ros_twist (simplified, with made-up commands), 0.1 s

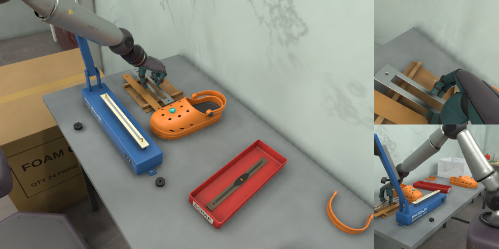R 666 18 846, 2 1 -100, 99 -12 2, 31, tips 14 22 124, 24 68 125, 6 69 125, -10 41 58, -21 38 56. Camera 144 -644 1468, 54 47 -70, 73 -68 9

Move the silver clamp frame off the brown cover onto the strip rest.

twist: {linear: {x: 0.008, y: -0.005, z: -0.065}, angular: {x: 0.00, y: 0.00, z: 0.00}}
gripper: {position: 0.016}
thumb: {thumb_x: 0.000, thumb_y: 0.000, thumb_z: 0.000}
index: {index_x: 0.000, index_y: 0.000, index_z: 0.000}
middle: {middle_x: 0.000, middle_y: 0.000, middle_z: 0.000}
ring: {ring_x: 0.000, ring_y: 0.000, ring_z: 0.000}
little: {little_x: 0.000, little_y: 0.000, little_z: 0.000}
